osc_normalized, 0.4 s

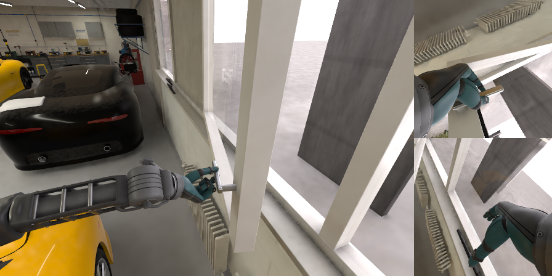R 315 -427 1721, 0 0 -100, 100 0 0, 96, tips 15 -12 123, 21 106 124, 4 106 125, -13 107 122. L 630 287 1541, 93 -34 15, -14 4 99, 3, tips 16 -35 123, 16 -62 125, 7 -45 63, -10 -43 56. Base. Head 34 29. Camera 235 51 1916, 72 49 -49, 56 -83 0

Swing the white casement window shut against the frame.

[0.000, 0.000, 0.000, 0.000, 0.000, 0.000, -1.00, 0.000, 0.000, 0.000, 0.000, 0.000, 0.000, 0.000, 0.000, 0.000, 0.000, 0.000, 0.000, 0.373, -0.441, -0.003, -0.002, -0.003, 0.138, 1.00, 0.000, 0.000, 0.000, 0.000, 0.000, 0.000, 0.000, 0.000, 0.000, 0.000, 0.000, 0.000, 0.000, 0.000, 0.000, 0.000, 0.000]
